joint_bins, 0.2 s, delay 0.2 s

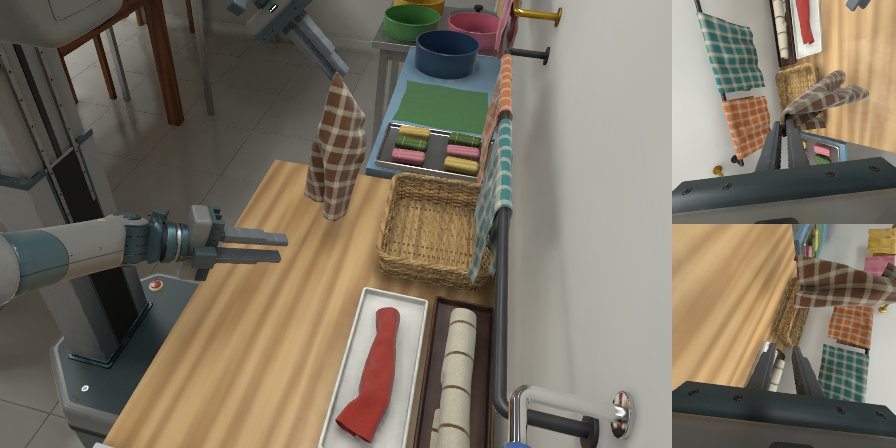R joints 49 55 -113 116 -56 -45 25, 514 -170 955, 76 53 -37, 31 21 93, 29. L joints 79 24 -90 136 35 -108 12, 562 56 1199, 71 0 -71, -71 0 -71, 10. Torso joints 928. Base. Camera 766 -798 1616, -17 73 -67, 97 25 3

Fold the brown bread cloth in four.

120 128 133 133 127 117 139 64 135 118 129 113 148 128 142 11 128 128 128 128
